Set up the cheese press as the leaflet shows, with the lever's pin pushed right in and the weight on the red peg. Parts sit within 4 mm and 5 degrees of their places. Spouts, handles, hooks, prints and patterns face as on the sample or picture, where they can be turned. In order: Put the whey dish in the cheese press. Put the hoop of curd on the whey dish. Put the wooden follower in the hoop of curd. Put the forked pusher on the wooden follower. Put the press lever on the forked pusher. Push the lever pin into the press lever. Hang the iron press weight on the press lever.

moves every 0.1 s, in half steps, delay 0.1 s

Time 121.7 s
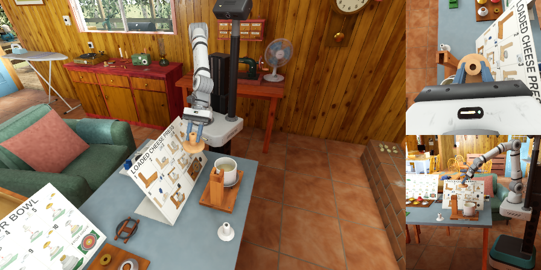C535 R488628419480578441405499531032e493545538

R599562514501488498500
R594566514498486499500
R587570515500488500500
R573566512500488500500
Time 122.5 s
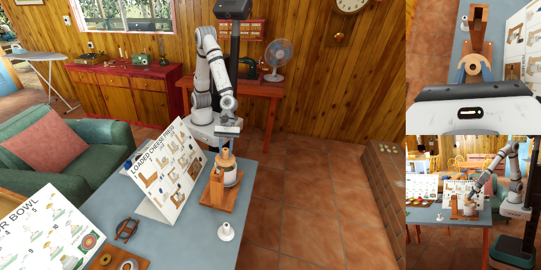C535 R517653423489579439402500518032e501548527

hold
hold
hold
R499512502
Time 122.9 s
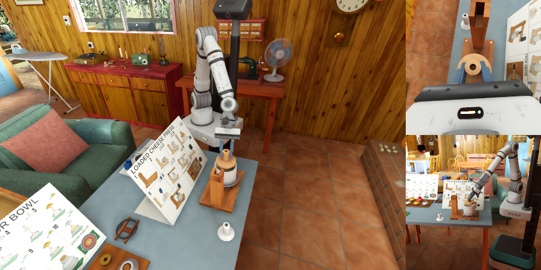C535 R518653423489579439402500518032e501548527

R499524502499500502500
R499528502
R500524500
R498524499
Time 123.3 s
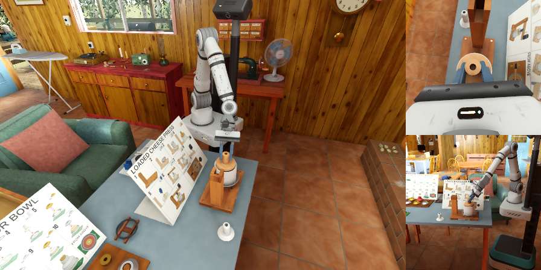C535 R518658423488578439402499518032e502550523

R498530499
R499532502
R501532503
R502526501
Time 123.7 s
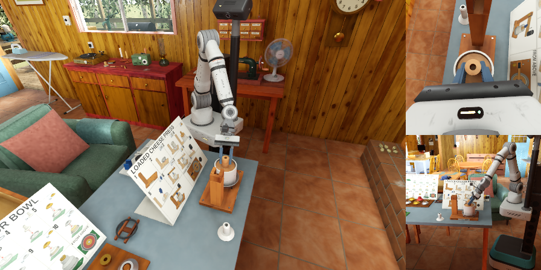C535 R517665423488578439402499518032e504551519

R500522500
hold
hold
R500500500
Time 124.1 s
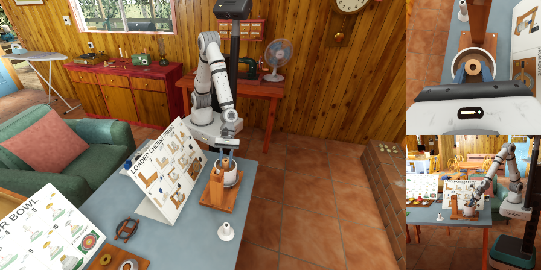C535 R517667423489578439402499518032e504552517

hold
R500500500500500500513
hold
hold
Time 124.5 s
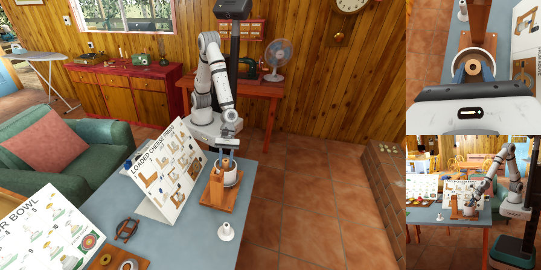C535 R517668423488578439402499518044e505552517

hold
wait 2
R502486510
R505472521
R506456535
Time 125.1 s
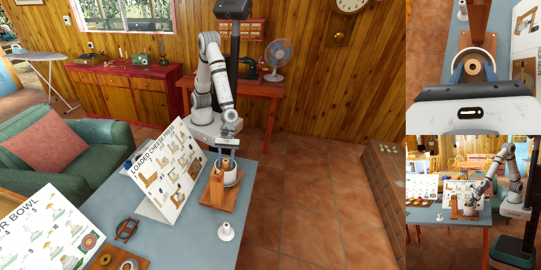C535 R518666424488579439402499518045e504551520

R503448540
R490444540502506496500
R470446534505512496514
R444444524507520495500
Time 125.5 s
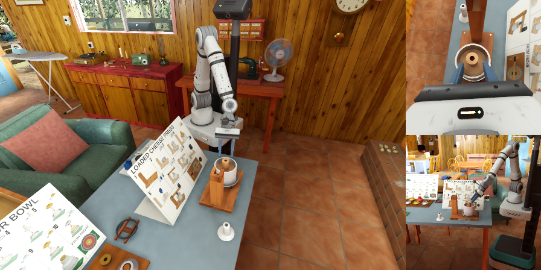C535 R517655432488579440402500520045e499546533

R423438518508524493500
R408436515509526491500
R403436512508528493500
R403438507508528493500
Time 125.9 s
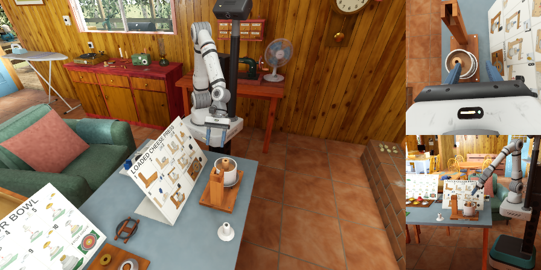C535 R501643436483583447407504536059e493544544

R402438505507528495500
R400440505507530495500
R398442505506530497500
R396448504506530497500
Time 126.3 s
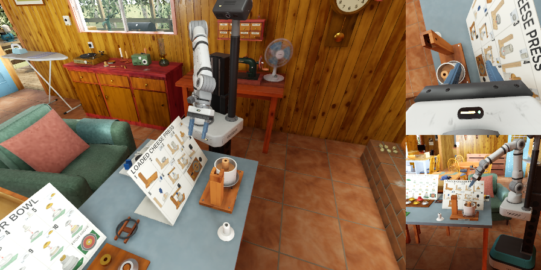C535 R478629438476587456418506557059e491544549

R393452504506530497500
R391460505505530496500
R387468508504530497500
R383484510504532500500
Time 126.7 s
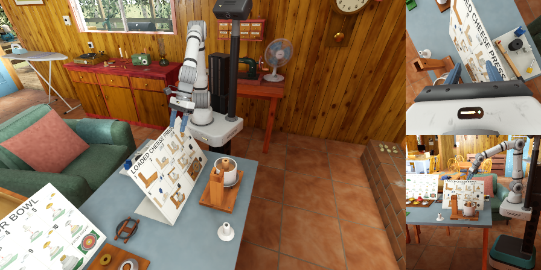C535 R458621439472589464430506571059e489544547

R383500510504532500500
R387522512504530500500
R392542515504530500500
R402562518504532502500
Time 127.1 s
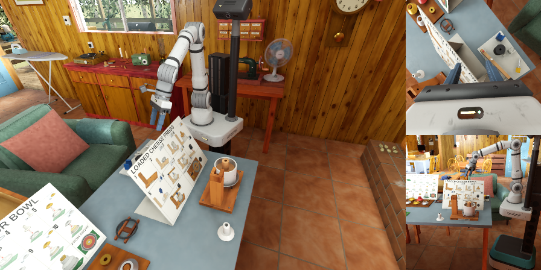C535 R435622442466590474447504584059e485545539

R413574519503532504500
R423586518503530504500
R429592519503530504500
R434596517503532504500
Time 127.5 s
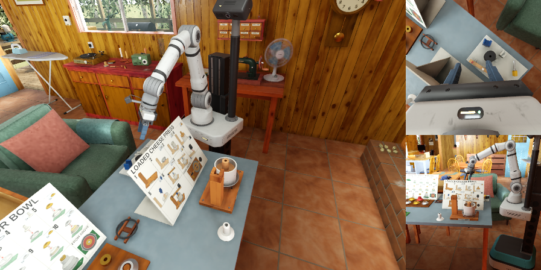C535 R417638445460590484466502594059e477548529

R440598515502532505500
R443600513502530505500
R446598512502530505500
R453586511500526504500
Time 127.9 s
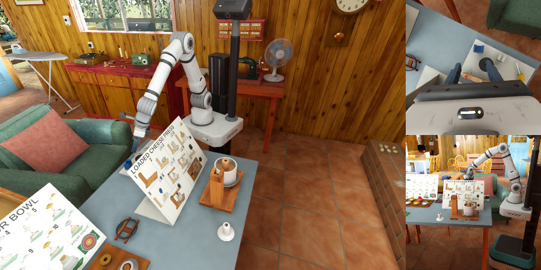C535 R405658448455589494488500599059e468555516

R464570508500522504500
R477546506500514504500
R486526501501508503500
R493510501
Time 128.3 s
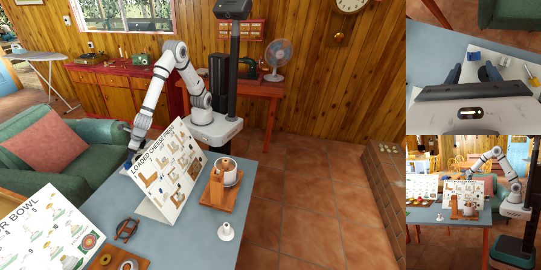C535 R398671450453588501502500600059e463560509

hold
hold
R502500501
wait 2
R493514501500502500500
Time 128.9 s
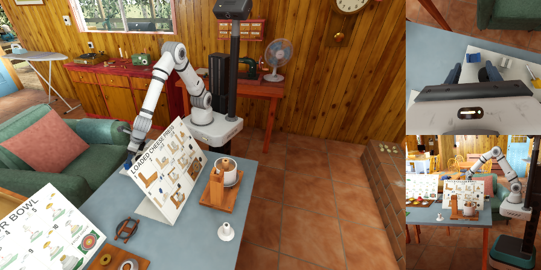C535 R397672450453588501503500600059e462560508

R486532501
R476550503
R471556503499500502500
R474548502
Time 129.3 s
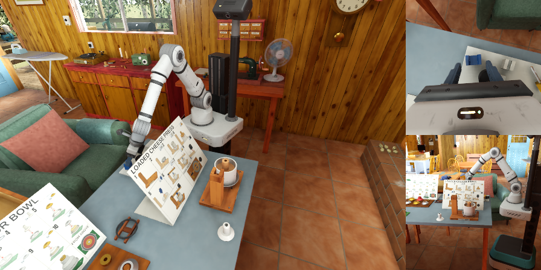C535 R394680450453588502503500600059e458565504

R481534501
R491516500
R497504501
hold
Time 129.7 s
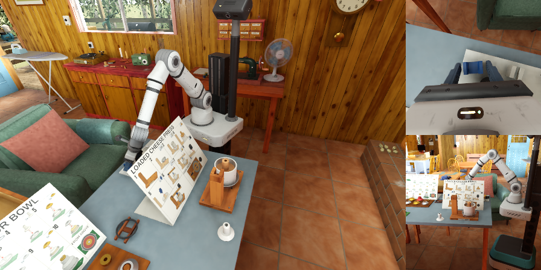C535 R391686450452588501503500600059e455567502

R500500500500500500460
R500500500500500500460
R500500500500500500460
R502498501500500500460
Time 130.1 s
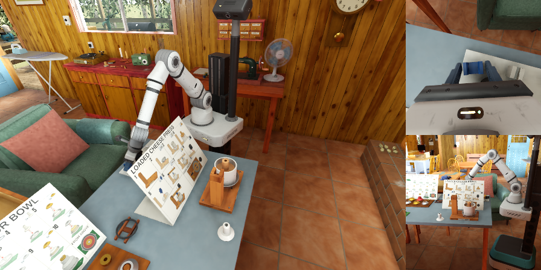C535 R391686450452588501503500600046e455567502

R500498500500500500460
R500500500500500500490
R500500500500500500490
R500500500500500500490
hold
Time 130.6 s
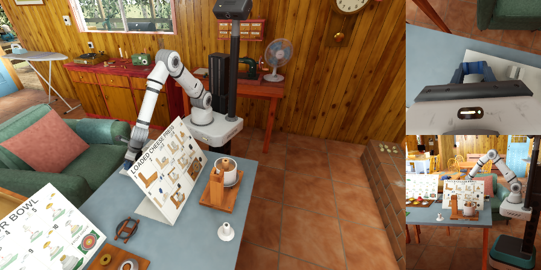C535 R391686450452588501503500600039e455567502

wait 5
R502482501
R502462501
R504434500500494500500
R511416497500488500500
R523400494500482500500
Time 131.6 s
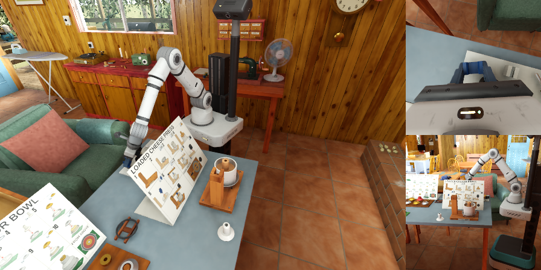C535 R391677450452588500501500600039e459562508

R538394493500478500500
R548394491500476500500
R555398491501476498500
R560404489501476498500
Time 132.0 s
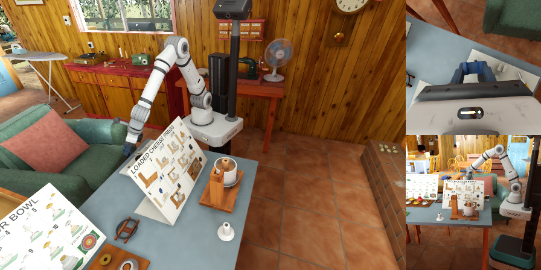C535 R399655449452588493485500599039e470553520

R565406489500476500500
R569408489500476500500
R575412488500476500500
R581418484500476500500
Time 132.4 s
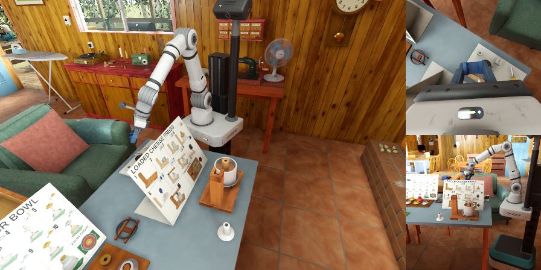C535 R413636446454588485468500595039e479547532

R585424484500476500500
R591430483499476497500
R596440481499476497500
R602452479500474500500
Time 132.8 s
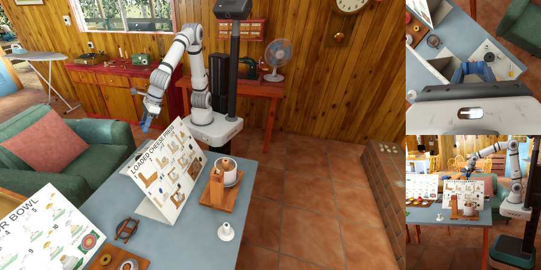C535 R431621443458588477453500588039e486545541

R609466479500474500500
R612482478500476500500
R612498476501476498500
R613512474501476498500
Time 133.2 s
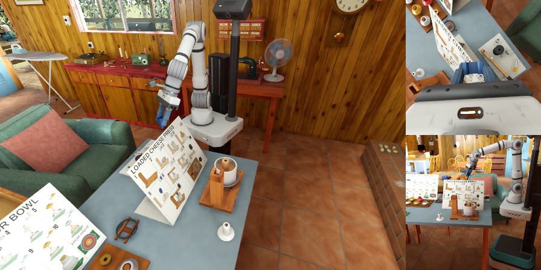C535 R453615439462587470438499578039e490544546

R613524474500476500500
R611534475500476500500
R608542476499476497500
R604546474499476497500
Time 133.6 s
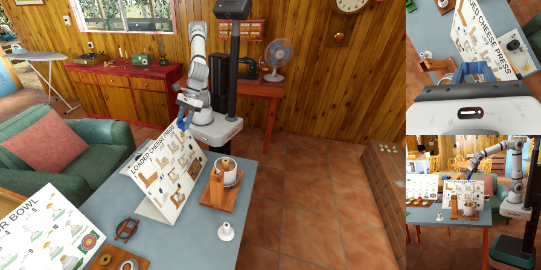C535 R476620434467588465426499567039e492544543

R604550476500474500500
R604556476500474500500
R601558477501476498500
R596560477499476497500
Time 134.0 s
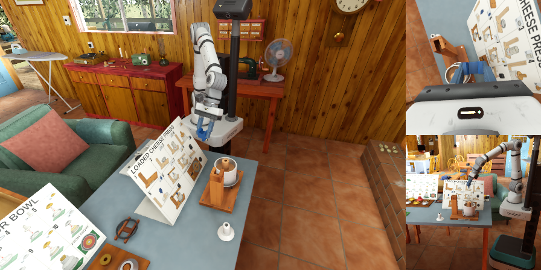C535 R500632428475588459414499551039e496546536

R591564478498476499500
R574566485500478500500
R550562491500482500500
R526546494
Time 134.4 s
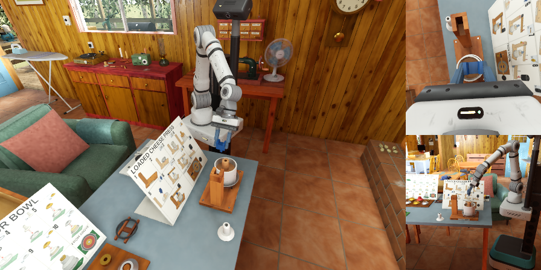C535 R515643425481588456408499538039e501548527

R511528497499496497500
R504512500501498498500
R499506502
hold
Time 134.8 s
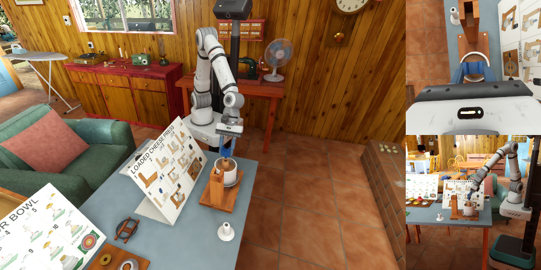C535 R517648424483588455406500535039e502549525

hold
hold
R500510500
R499522502
R499526502499500502500
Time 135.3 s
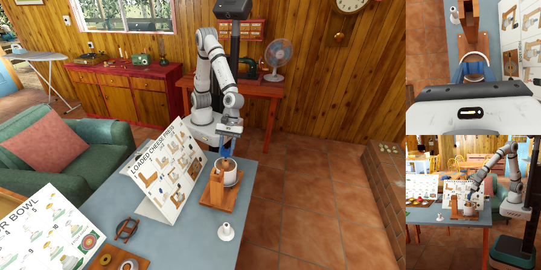C535 R517650424483588455406500535039e502549524

R499520502
R502518501
R500520500
R499520497
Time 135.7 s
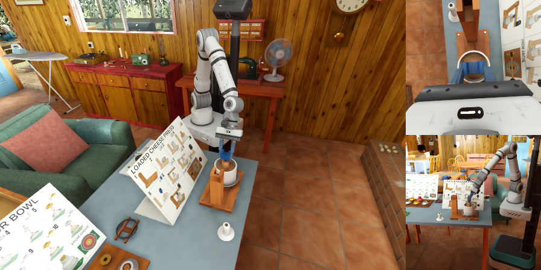C535 R517655424482588455406499535039e503550522

R499518497
hold
R500504500
hold
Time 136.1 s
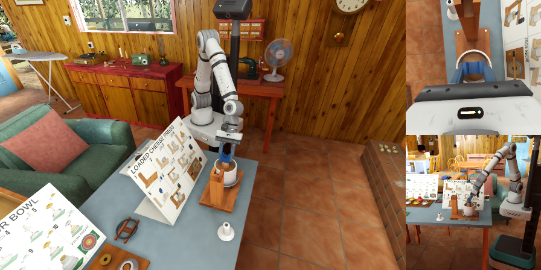C535 R517658424483587455406499535039e503551520

hold
R500500500500500500513
hold
hold
hold
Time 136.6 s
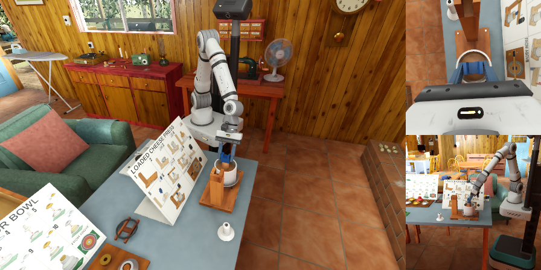C535 R517658424483588455406499535052e503551520

hold
hold
R502486508
R507468517
R511448526
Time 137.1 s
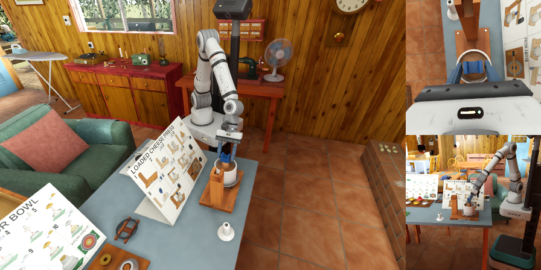C535 R518655425483588455406499535052e503550523

R508438532499504497484
R496434534499518488500
R478432533500534482500
R450432534500548475500
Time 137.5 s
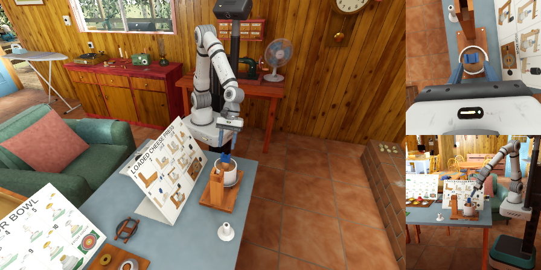C535 R517642432483588456411506546039e499546534

R428432537500556470500
R415438541501560469500
R411444543502562471500
R408452544502564474500
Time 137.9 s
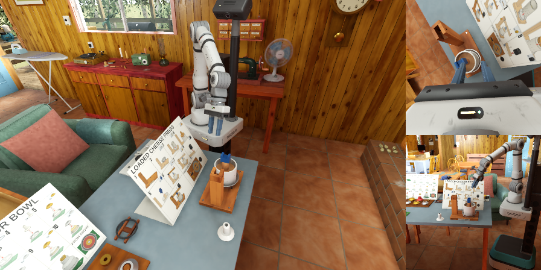C535 R501629440486592463440522577036e493544548

R405458547502564474500
R401464549502564474500
R400470551502564476500
R399478553502564479500
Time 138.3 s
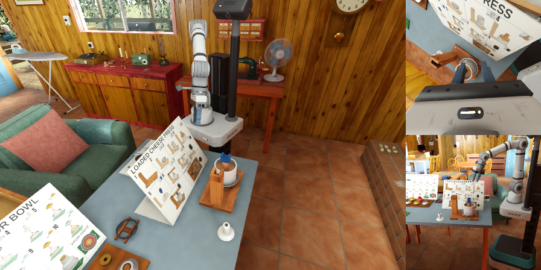C535 R481621451489595470485529595036e491544558

R400484556504564480500
R400494556506564480500
R399502557506566480500
R399516557505566482500
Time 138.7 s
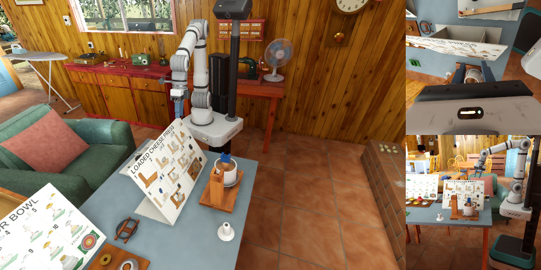C535 R461619462492597477533525591036e493544562

R402530557507566483500
R409548556508566486500
R417566549508568486500
R432584543508568489500
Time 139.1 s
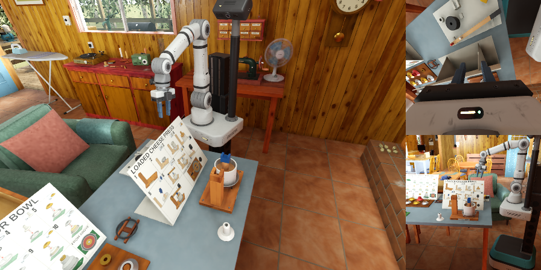C535 R442628473494598484573515566036e492544558

R445598534508568489500
R460608524510566490500
R471612516509566491500
R483614511508566493500
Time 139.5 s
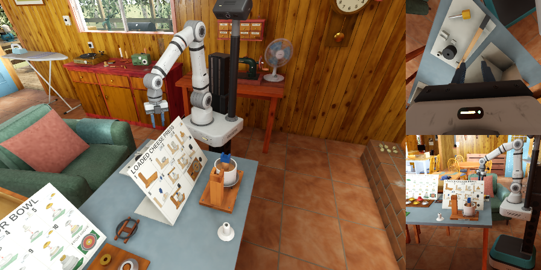C535 R433649479497600492597505525036e484544547

R491610509508566493500
R494598506509558496500
R496582503508548498500
R501554503505532498500
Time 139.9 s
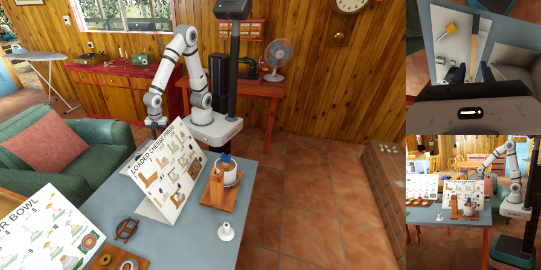C535 R432670480499600499599501485036e474547534

R501530503501518498500
R499512502500508500500
hold
R501500498
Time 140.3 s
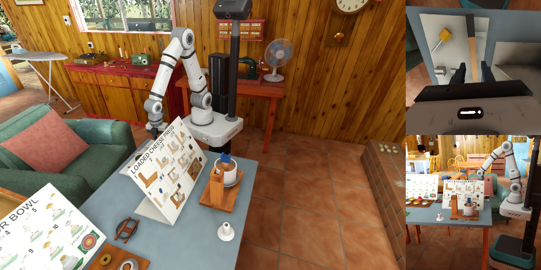C535 R432674480499600500597501476036e472549531

hold
R500500500
hold
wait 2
R500516500
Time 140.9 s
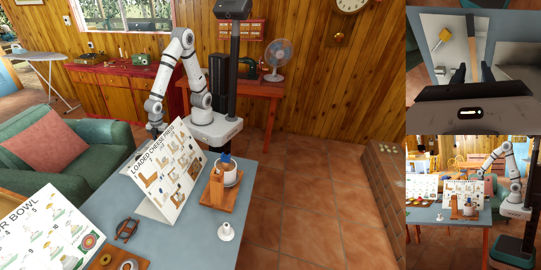C535 R432674480499600500597501476036e472549531

R502534501
R502554501501500498500
R499562502
R499556502
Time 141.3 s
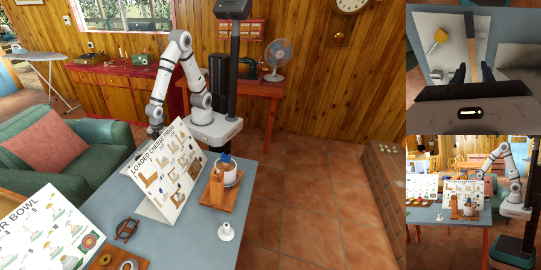C535 R432684480500600500597500476036e467552524

R500540500
R502520501
R500506500
hold
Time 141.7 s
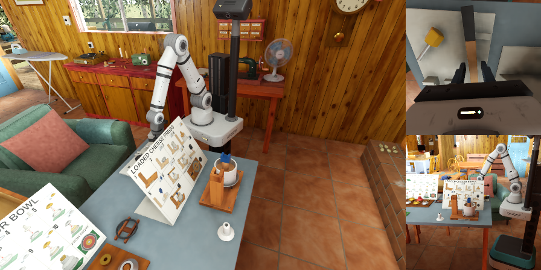C535 R432689480500600500597500476036e464554521

R500498500500500500464
hold
hold
hold
hold
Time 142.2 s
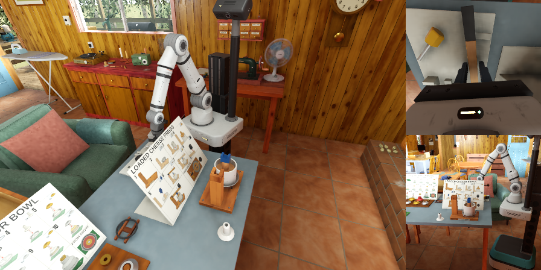C535 R432689480500600500597500476018e464554521

hold
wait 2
R500484500
R500464500
R497434501500498500500
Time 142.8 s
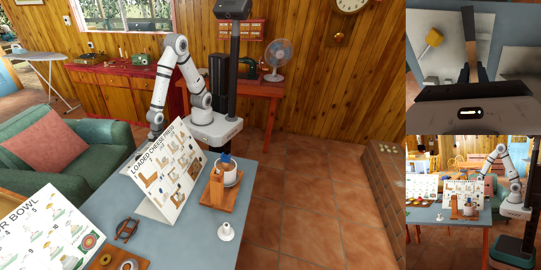C535 R432687480500600500597500476018e466552523

R496412500500496500500
R493396501500492500500
R490390502500488500500
R487386500500484500500
